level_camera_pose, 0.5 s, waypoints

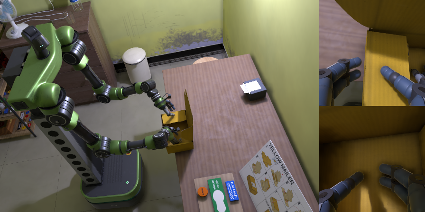R -138 1552 1009, 42 86 27, 19 21 -96, 25, tips 0 -22 146, 12 21 147, -12 19 145. L -157 1482 1160, 53 85 -3, 7 -8 -99, 32, tips 0 23 145, 12 -26 146, -12 -25 146. Base. Camera 2339, -12 77 63, 99 16 0
R466888502542586527519521404025t500500500i500500500m500500500 L461870540553585497507492401032t500500500i500500500m500500500 B500500500

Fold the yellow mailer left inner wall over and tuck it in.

R465891502542586528519522404042m500532505 L464883538557582501509495401033t500505502i500502500m500502500
